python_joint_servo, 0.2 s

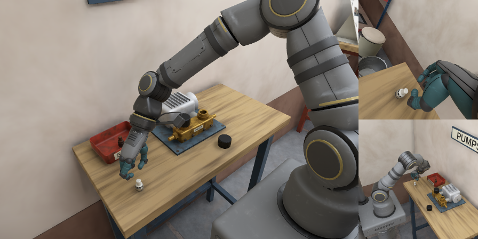R joints 20 39 47 107 19 45 -103, 386 235 885, -1 6 -100, -32 95 6, 10, tips 14 23 90, 14 56 92, 5 36 62. Torso joints 535. Base. Camera 15 385 1325, 64 -50 -59, -62 -78 -1
arm.servo_j([0.347, 0.679, 0.813, 1.870, 0.330, 0.780, -1.798])
arm.gripper.move(0.010)
arm.move_thumb(0.014, 0.023, 0.090)
arm.move_index(0.014, 0.056, 0.092)
arm.move_middle(0.005, 0.036, 0.062)
torso.move(0.535)
base.move(0.000, 0.000, 0.000)

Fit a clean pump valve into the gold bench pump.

arm.servo_j([0.335, 0.719, 0.796, 1.872, 0.317, 0.748, -1.814])
arm.gripper.move(0.011)
arm.move_middle(0.005, 0.037, 0.062)
